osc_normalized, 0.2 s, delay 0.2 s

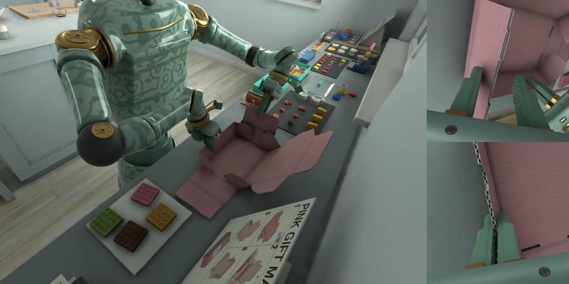R 420 -45 826, 25 25 -94, 97 -1 25, 3. L 504 141 914, -1 -55 -84, -1 -84 55, 36. Base. Camera 732 -547 1389, -38 63 -67, 81 58 8

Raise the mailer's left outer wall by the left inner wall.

[0.000, 0.000, 0.000, 0.000, 0.000, 0.000, 0.98, 0.000, -0.134, -0.040, -0.032, 0.008, 0.000, 0.35, 0.000, 0.000, 0.000]
